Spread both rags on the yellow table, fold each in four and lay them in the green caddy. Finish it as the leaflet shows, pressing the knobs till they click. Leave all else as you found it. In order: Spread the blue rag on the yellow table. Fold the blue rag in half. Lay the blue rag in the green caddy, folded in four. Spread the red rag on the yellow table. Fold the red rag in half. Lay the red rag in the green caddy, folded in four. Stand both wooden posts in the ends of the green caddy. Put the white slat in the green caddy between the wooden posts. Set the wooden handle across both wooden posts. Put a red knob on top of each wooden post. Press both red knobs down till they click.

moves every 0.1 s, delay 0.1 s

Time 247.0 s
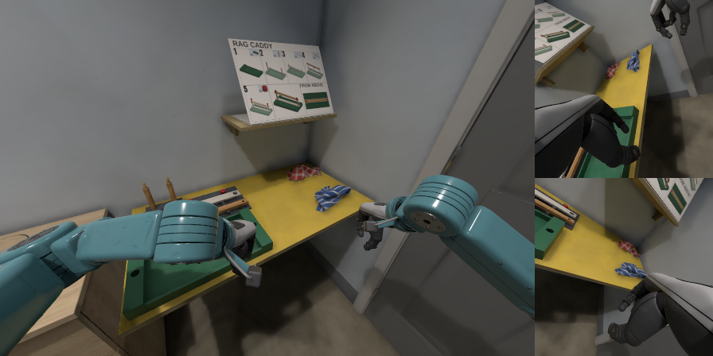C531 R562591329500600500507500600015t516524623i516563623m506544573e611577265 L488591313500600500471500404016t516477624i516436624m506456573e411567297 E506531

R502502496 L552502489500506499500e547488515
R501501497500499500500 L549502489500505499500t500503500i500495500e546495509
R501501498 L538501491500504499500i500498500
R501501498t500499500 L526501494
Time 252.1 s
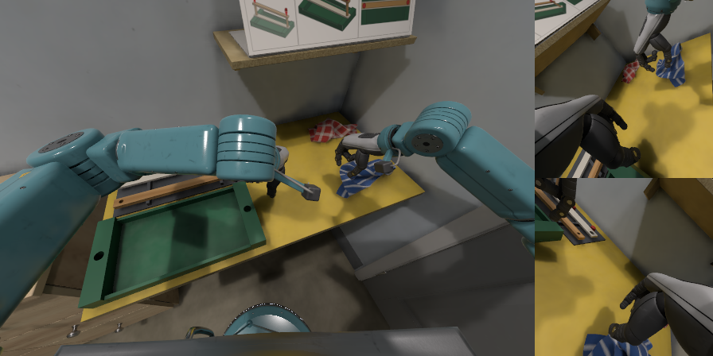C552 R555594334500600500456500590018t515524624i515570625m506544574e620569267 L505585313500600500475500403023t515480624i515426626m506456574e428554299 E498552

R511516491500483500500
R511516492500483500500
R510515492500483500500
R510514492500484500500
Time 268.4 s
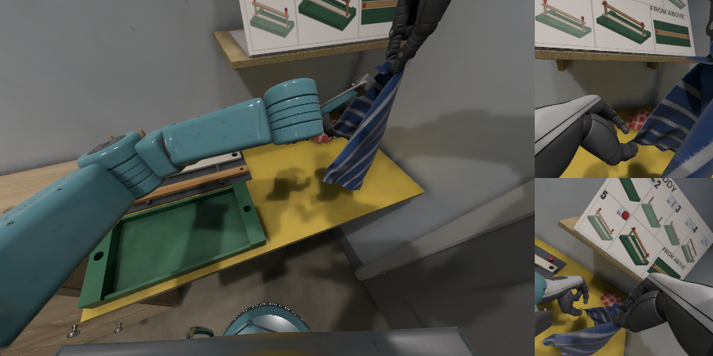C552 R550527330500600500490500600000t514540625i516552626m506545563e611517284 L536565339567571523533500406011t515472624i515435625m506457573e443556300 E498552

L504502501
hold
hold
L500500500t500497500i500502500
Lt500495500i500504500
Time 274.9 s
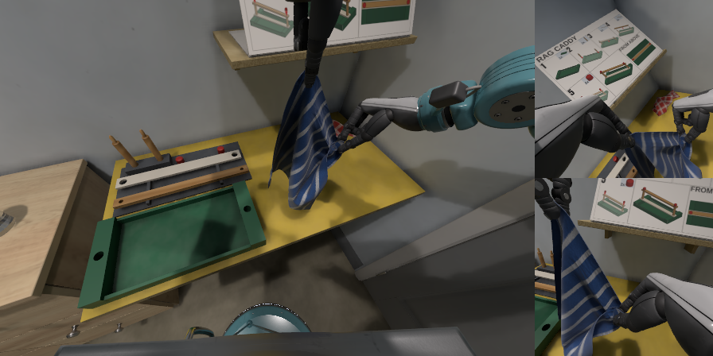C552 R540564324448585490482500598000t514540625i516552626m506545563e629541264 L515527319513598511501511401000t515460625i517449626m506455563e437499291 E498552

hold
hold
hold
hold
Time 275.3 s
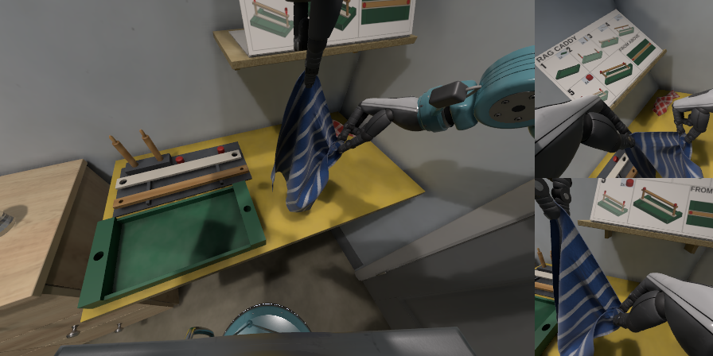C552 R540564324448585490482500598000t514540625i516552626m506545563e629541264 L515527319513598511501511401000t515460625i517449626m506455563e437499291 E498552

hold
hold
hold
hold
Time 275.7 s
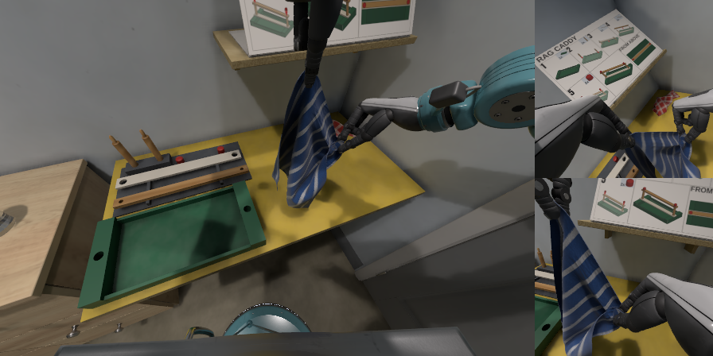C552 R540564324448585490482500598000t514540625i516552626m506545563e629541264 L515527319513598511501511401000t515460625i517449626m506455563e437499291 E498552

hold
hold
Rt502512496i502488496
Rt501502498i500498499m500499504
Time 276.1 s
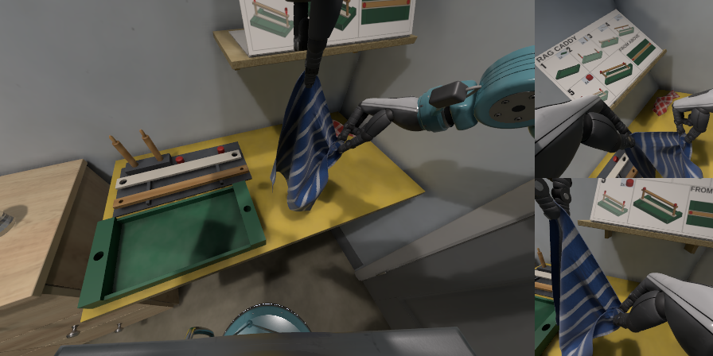C552 R540564324448585490482500598000t514540625i516552626m506545563e629541264 L515527319513598511501511401000t515460625i517449626m506455563e437499291 E498552

Rt501489499i499512500m500499506
Rt501484499i499521500m500498508
Rt501484500i499520499m500500504
Rt500490500i499511499m500500502
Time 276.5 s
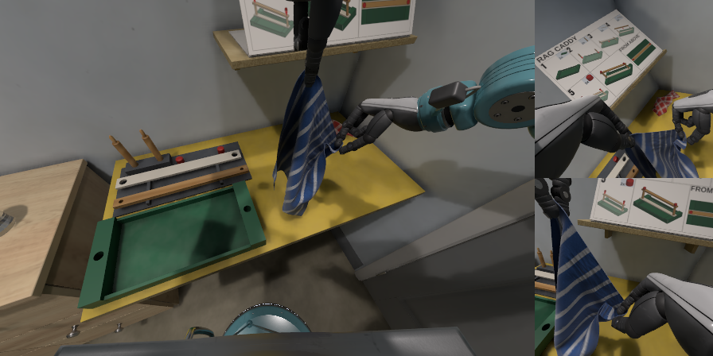C552 R540564324448585490482500598006t515531624i516561626m506543569e629541264 L515527319513598511501511401000t515460625i517449626m506455563e437499291 E498552

Rt500497500i500503500m500500502
Rm500500504
hold
Ri500499500
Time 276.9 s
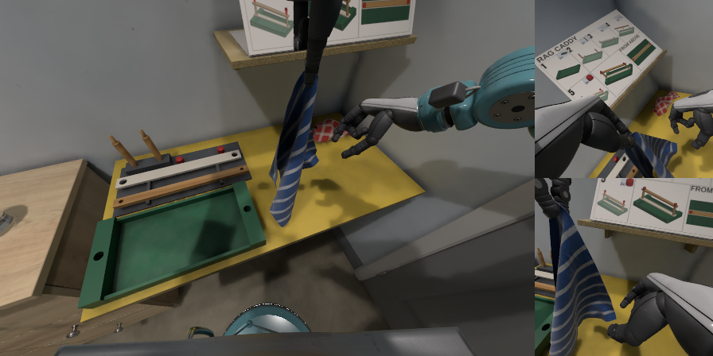C552 R540564324448585490482500598020t515522624i515572625m506543572e629541264 L515527319513598511501511401000t515460625i517449626m506455563e437499291 E498552

R500499500
R501497501
R505494502
R510492502
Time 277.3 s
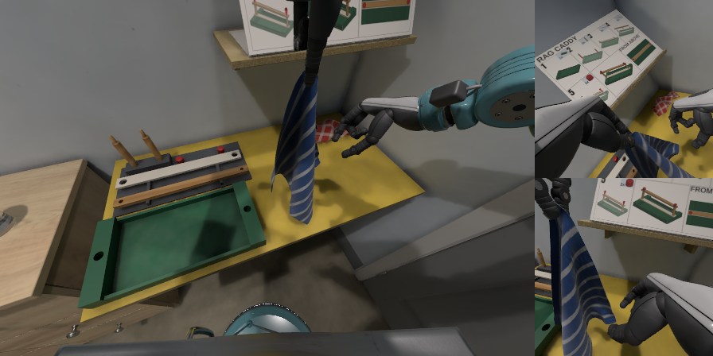C552 R540563324448585490482500598020t515522624i516572625m506543574e629541264 L515527319513598511501511401000t515460625i517449626m506455563e437499291 E498552

R515494504
R520503506
R522512508
R521517508
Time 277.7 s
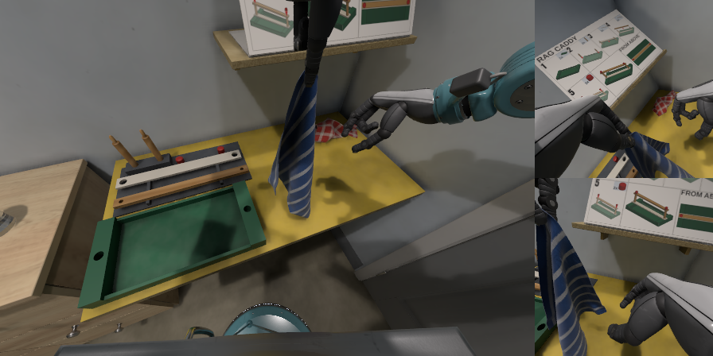C552 R545561325448585490482500598020t515522624i516572625m506543574e631540260 L515527319513598511501511401000t515460625i517449626m506455563e437499291 E498552

R518516506
R513512504
R507508503
hold
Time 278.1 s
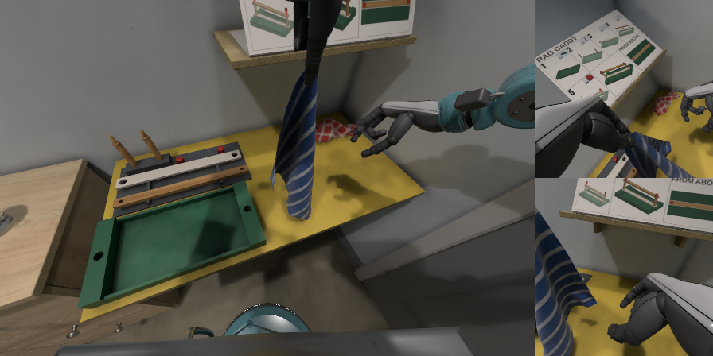C552 R553568328448585490482500598020t515522624i516572625m506543574e632541256 L515527319513598511501511401000t515460625i517449626m506455563e437499291 E498552

hold
hold
hold
hold
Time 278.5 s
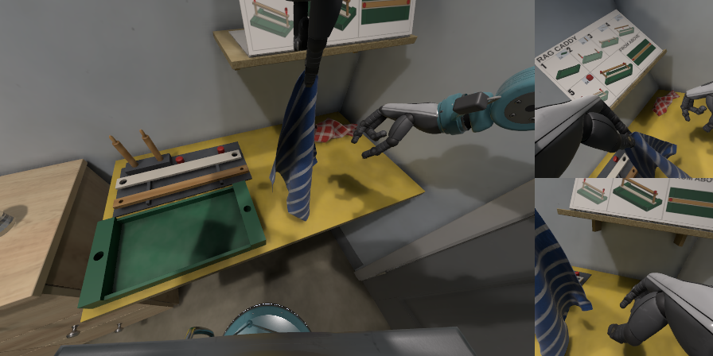C552 R555569329448585490482500598020t515522624i516572625m506543574e633541256 L515527319513598511501511401000t515460625i517449626m506455563e437499291 E498552

hold
hold
hold
hold
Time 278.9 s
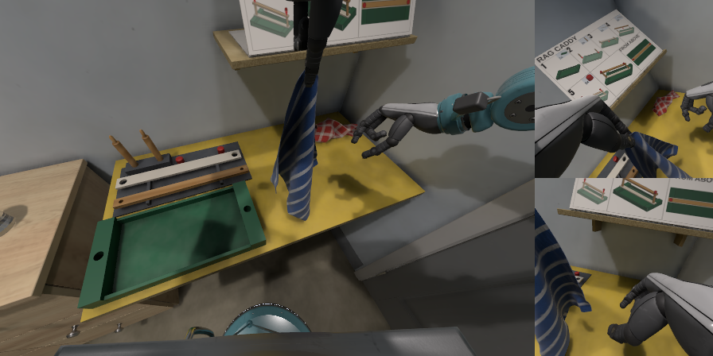C552 R555569329448585490482500598020t515522624i516572625m506543574e633541256 L515527319513598511501511401000t515460625i517449626m506455563e437499291 E498552

hold
hold
hold
hold
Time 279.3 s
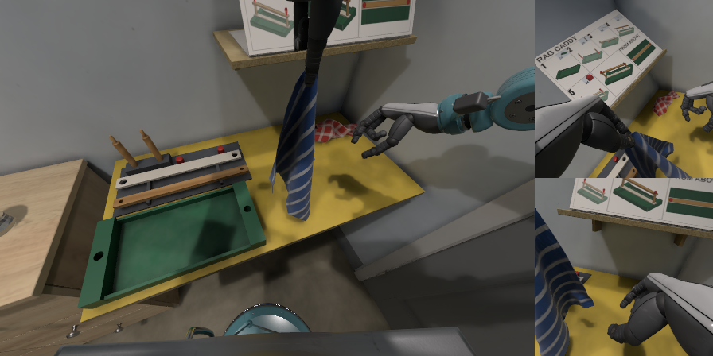C552 R555569329448585490482500598020t515522624i516572625m506543574e633541256 L515527319513598511501511401000t515460625i517449626m506455563e437499291 E498552

hold
R498502502500498501500t500502500i500498500
R494504505499495503500
R488507510498491505500t500506499i500494499m500500498
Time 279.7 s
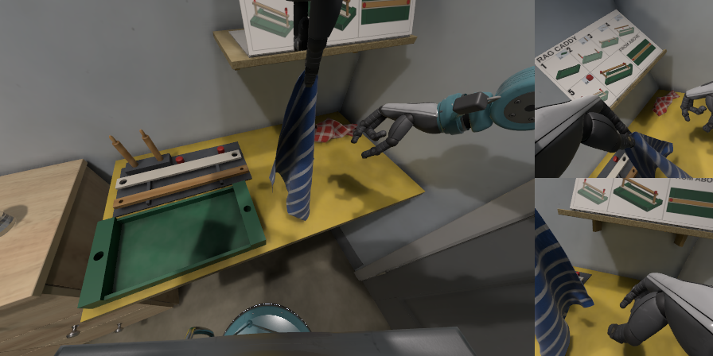C552 R554569329447584490481500598019t515523624i516571625m506543574e632541256 L515527319513598511501511401000t515460625i517449626m506455563e437499291 E498552

R483510515498488507500t500499500i499500500m500501500
R481511517497486508500t500503500i500496500
R480512517497486508500t500499501i500500501m500500501e483511530
R478512515497486508500t500502500i500497500e481513529
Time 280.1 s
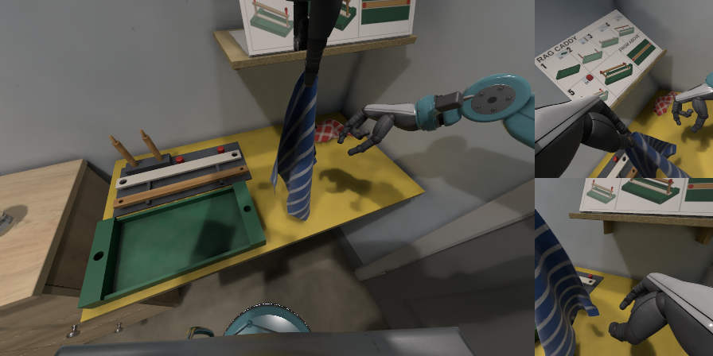C552 R548573334443579478465501594016t515525624i515569625m506544573e628546265 L515527319513598511501511401000t515460625i517449626m506455563e437499291 E498552

R477512513498487507500t500499500i500501500
R475514504498490505500
R475513496499494503500
R478511490
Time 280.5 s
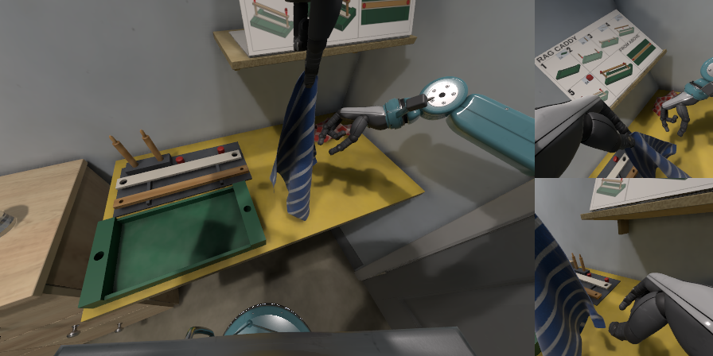C552 R538578338441572463448501585015t516526624i515568625m506543574e620552276 L515527319513598511501511401000t515460625i517449626m506455563e437499291 E498552

R482509489
R487507491
R492504494
R496501497
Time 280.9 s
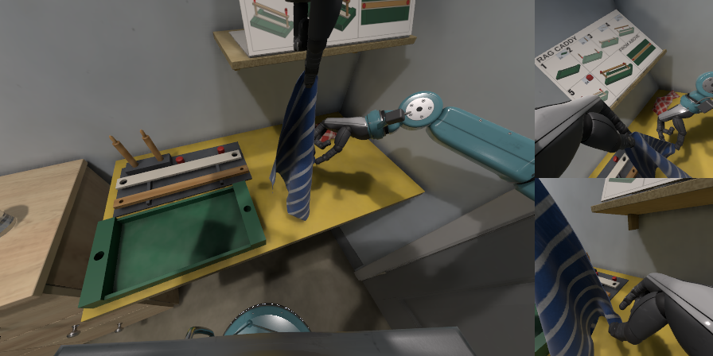C552 R530582334441571462446500584016t515525624i516568625m506543574e618555277 L515527319513598511501511401000t515460625i517449626m506455563e437499291 E498552

hold
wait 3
Rt500502500i500497500
Rt500504500i500495500
Rt500504500i500495500
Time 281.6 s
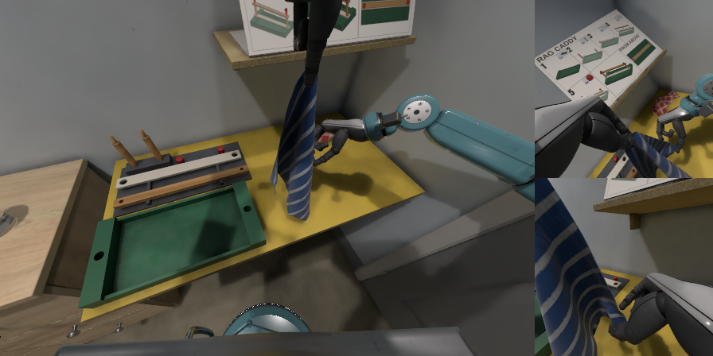C552 R529583333440571462446500584015t515525624i516568625m506543574e618555277 L515527319513598511501511401000t515460625i517449626m506455563e437499291 E498552

Rt500504500i500495500
Rt499504500i500495500
Ri500495500
Rt500503500i501494500
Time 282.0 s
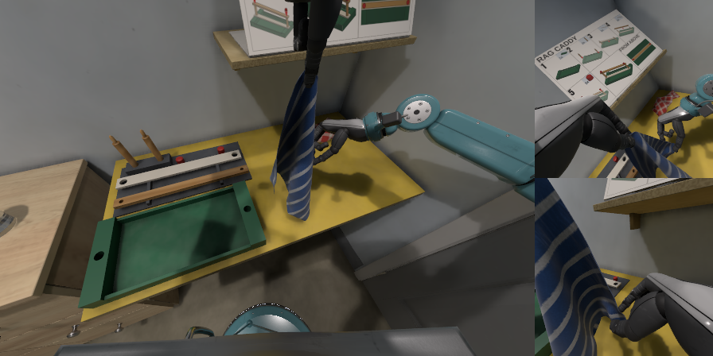C552 R529583333440571462446500584007t515530624i516561626m506543574e618555277 L515527319513598511501511401000t515460625i517449626m506455563e437499291 E498552

Rt500504500i501494500
Rt500504500i501494500
Rt500504500i500494499
Rt500504500
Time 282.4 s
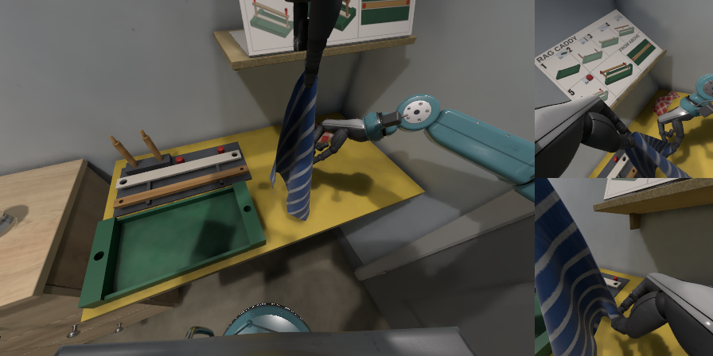C552 R529583333440571462446500584000t515535624i516555626m506543574e618555277 L515527319513598511501511401000t515460625i517449626m506455563e437499291 E498552

Rt500504500i500497499
Rt500505500i501496499
Rt500505500
Rt500506500
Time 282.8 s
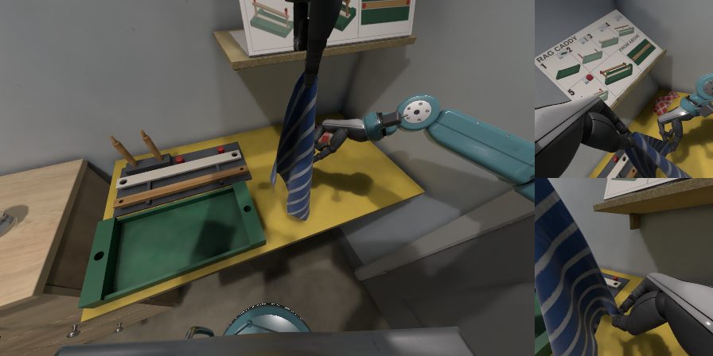C552 R529583333440571462446500584000t515537625i516553626m506543574e618555277 L515527319513598511501511401000t515460625i517449626m506455563e437499291 E498552

Rt500507499i500496499
Rt500507498i500494498
Rt501511496i502489496m500500497
Rt502514495i503486495
Rm500500497
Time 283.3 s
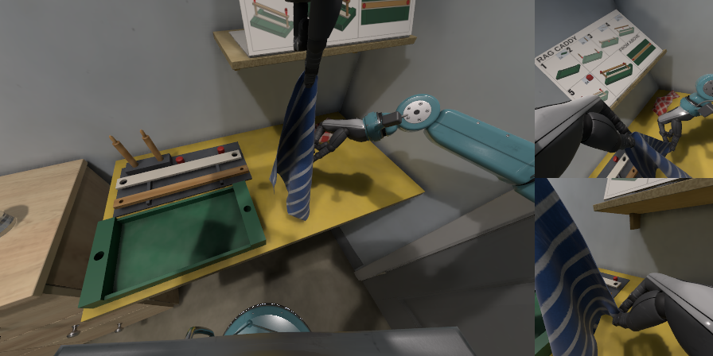C552 R529583333440571462446500584000t515539625i516553626m506543574e618555277 L515527319513598511501511401000t515460625i517449626m506455563e437499291 E498552

Rm500500497
Rm500500497
Ri500487495m500500497
Rm500500497
Rm500500497
Rm500500497
Rm500500497
Rm500501498
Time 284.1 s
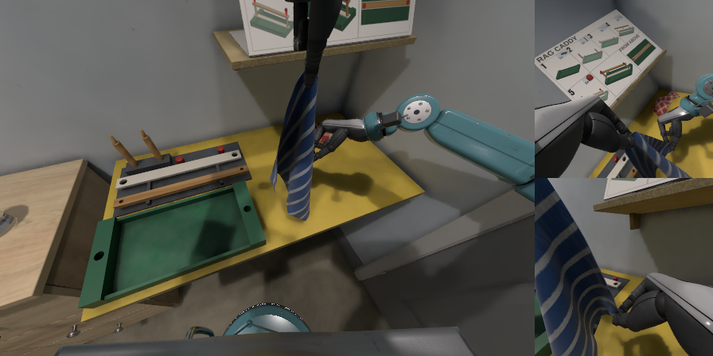C552 R529583333440571462446500584000t515539625i516552626m507544565e618555277 L515527319513598511501511401000t515460625i517449626m506455563e437499291 E498552

hold
Rm500501499
R503496501501500499500 L499502498
R507489502502500498500 L497506495500500499500e494497498
R515477502503501494500 L493511490500500498500e488495496
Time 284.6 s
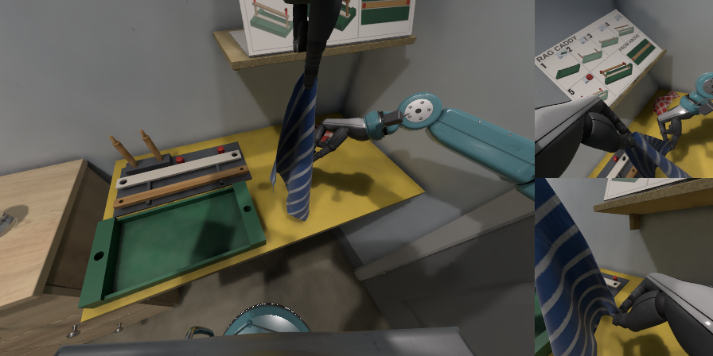C552 R530582334441572463446500584000t515539625i516552626m507545563e619555277 L515527318514598511501511401000t515460625i517449626m506455563e437499291 E498552

R522466502505503490500 L490516486500500497500e483498497
R528461500508504486500 L489519484500500496500
R530461496509503484500 L489518485500500495500
R531463493509503484500 L490517488499500495500
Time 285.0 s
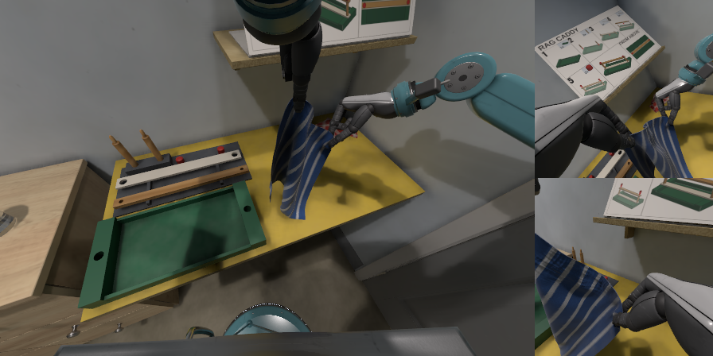C552 R540568334452583472450500587000t515539625i516552626m507545563e622546275 L511534313519598511502511401000t515460625i517449626m506455563e431498290 E498552

R531464492509504484500 L490517490499500496500
R531465490509504484500 L489518492500501496500
R530466488508503484500e507480488 L489518493500501495500
R525471489507502487500e505484490 L490514495499500496500
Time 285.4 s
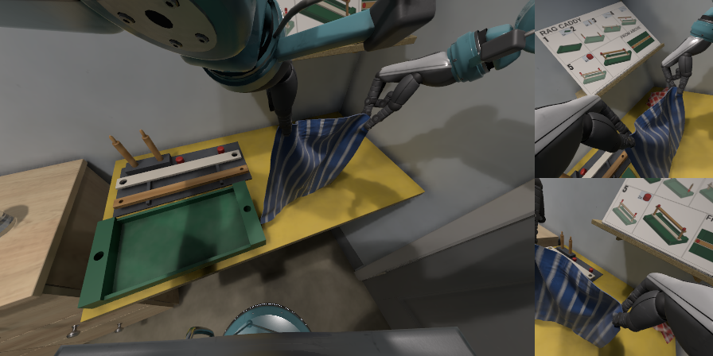C552 R554553331472595487455499589000t515539625i516553626m507545563e626537270 L507542309525596511502511401000t515460625i517449626m506455563e424503292 E498552

R518479493505502491500e503488493 L493510497499500498500
R511489496503501495500e500494498 L497506498500500499500
Re500498499
R501500500500500499500
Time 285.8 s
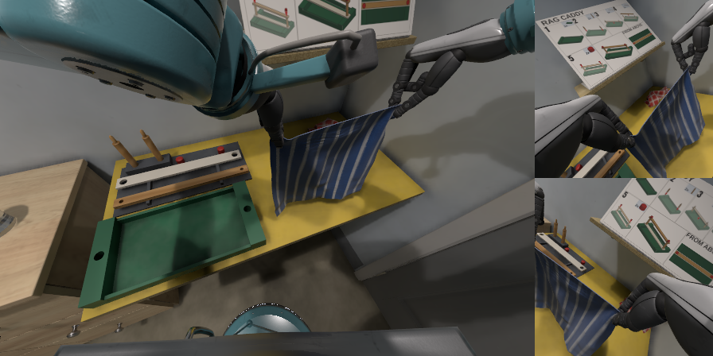C552 R561546329483598494457498590000t515539625i516553626m507545563e628532266 L505545307529595511502510401000t515460625i517449626m506455563e419507292 E498552

hold
hold
hold
hold
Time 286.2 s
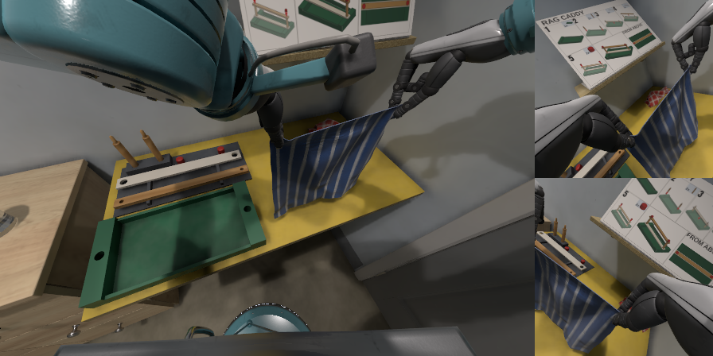C552 R561546329484599494457499590000t515539625i516553626m507545563e628532266 L504546307529595511502511401000t515460625i517449626m506455563e419507292 E498552

hold
hold
hold
hold
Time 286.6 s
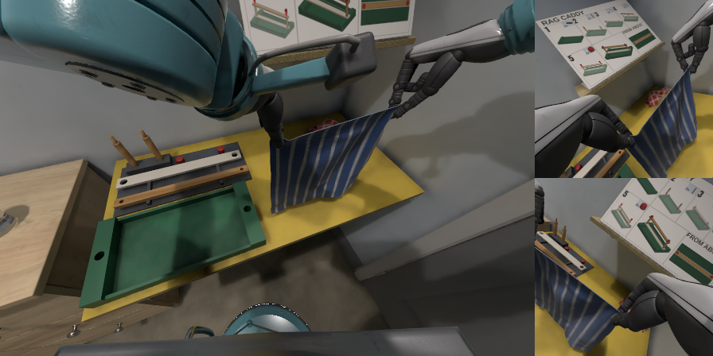C552 R561546329484599494457499590000t515539625i516553626m507545563e628532267 L505546307529595511502511401000t515460625i517449626m506455563e419507292 E498552

hold
hold
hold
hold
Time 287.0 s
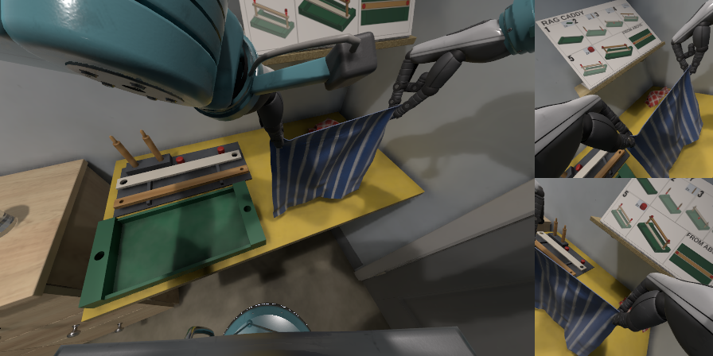C552 R561546329484598494457499590000t515539625i516553626m507545563e628532267 L505546307529595511502511401000t515460625i517449626m506455563e419507292 E498552

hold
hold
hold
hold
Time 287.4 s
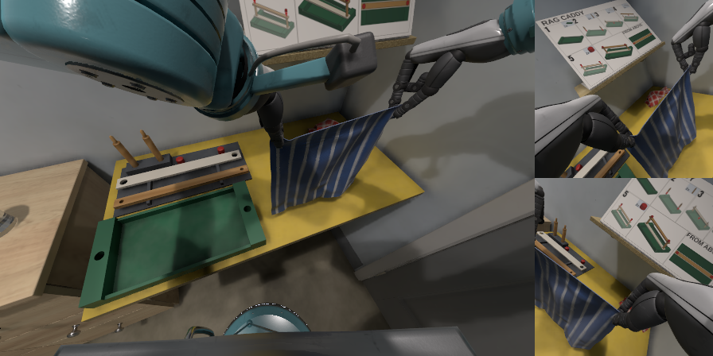C552 R561546329484598494457499590000t515539625i516553626m507545563e628532267 L505546307529595511502511401000t515460625i517449626m506455563e419507292 E498552

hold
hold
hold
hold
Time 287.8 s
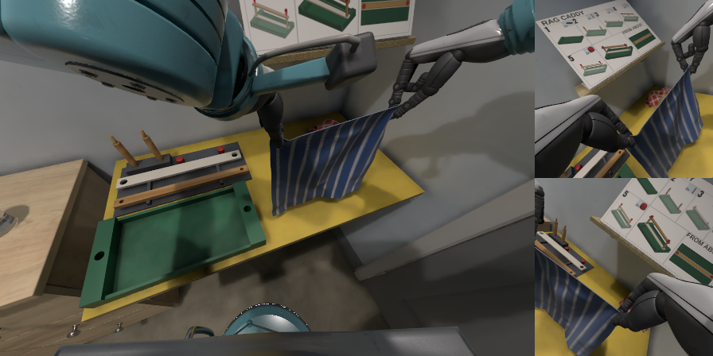C552 R561546329484598494457499590000t515539625i516553626m507545563e628532267 L505546307529595511502511401000t515460625i517449626m506455563e419507292 E498552

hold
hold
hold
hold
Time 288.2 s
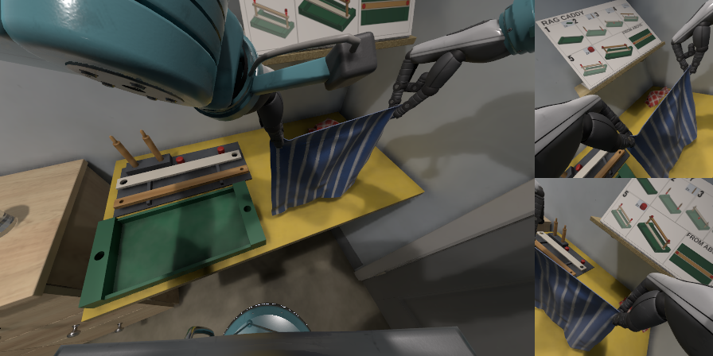C552 R561546329484598494457499590000t515539625i516553626m507545563e628532267 L505546307529595511502511401000t515460625i517449626m506455563e419507292 E498552

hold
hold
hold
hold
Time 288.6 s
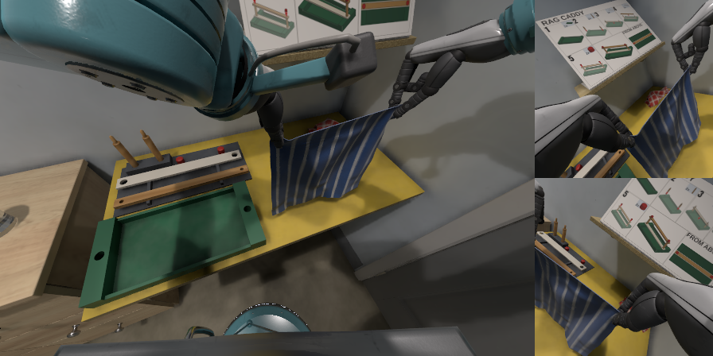C552 R561546329484598494457499590000t515539625i516553626m507545563e628532267 L505546307529595511502511401000t515460625i517449626m506455563e419507292 E498552

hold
R503500493498501499500 L503500494497499500500
R507500485495502498500 L507501486494499500500
R513501474491504496500 L514501474489498501500
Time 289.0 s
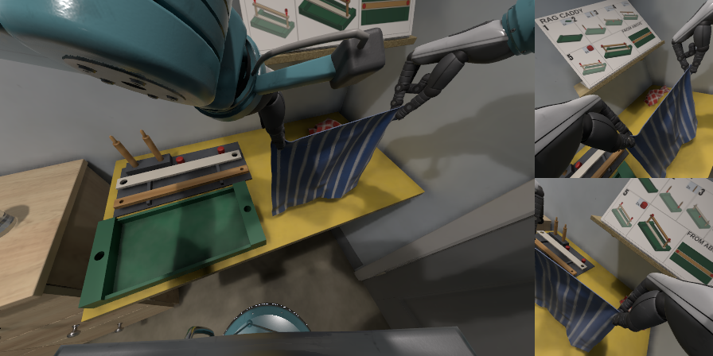C552 R562546327485599492458501591000t515539625i516553626m507545563e628532266 L505546305529595508503508400000t515460625i517449626m506455563e420506292 E498552

R517502465488505494500 L519501465485497502500
R521502460486506493500 L521502460483497502500
R521503459485506493500 L521504459482497501500e531493500
R518512462486505493500 L520512462483497501500e530498501
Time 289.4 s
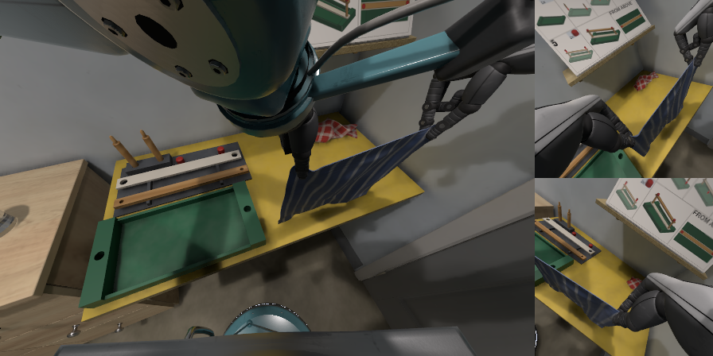C552 R570547311492597476466520592000t516540625i516552626m507545563e630531261 L513547290527596489507486401000t515460625i517448626m506455563e431504294 E498552

R516523468488504494500 L517522469486497501500e526508505
R510536481492503496500 L510536481492498501500e516515508
R503546494 L503546494e508520509
R498549504501501499500 L498549505500500501500e504523510
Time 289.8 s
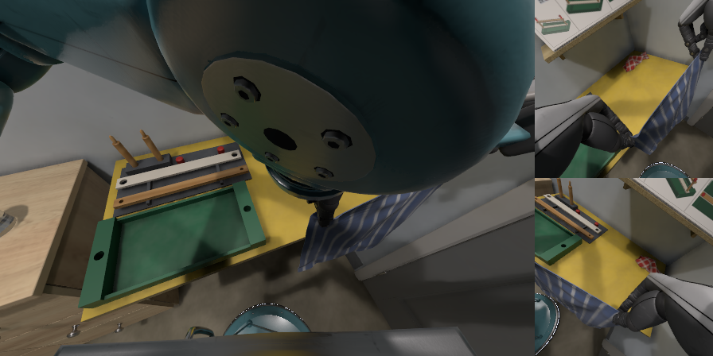C552 R576555300497593463473534590000t516540625i516553626m507545563e633533252 L519555279526593474511471405000t515460625i517448626m506455563e442506295 E498552

R496547511504501499500 L496547511502500503500
R493542520507502499500 L493542520505499505500
R489536529510503499500 L490536529507498506500
R486531535512503499500e494506519 L487531536508498508500
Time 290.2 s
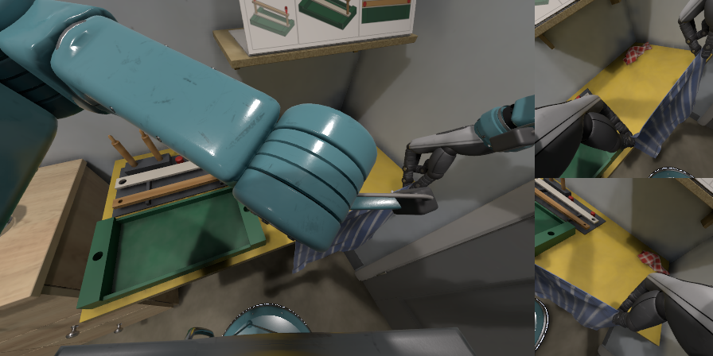C552 R574577306498595469476529592000t516540625i516552626m507545563e634536249 L517577284522595479513475404000t515460625i517448626m506455563e443514298 E498552

R485527538513504499500e492506523 L486527539508498509500
R485525539513504499500 L486525539508498509500
R485524540512504498500 L486525539508498508500
R485523540510503498500 L486523539507498507500
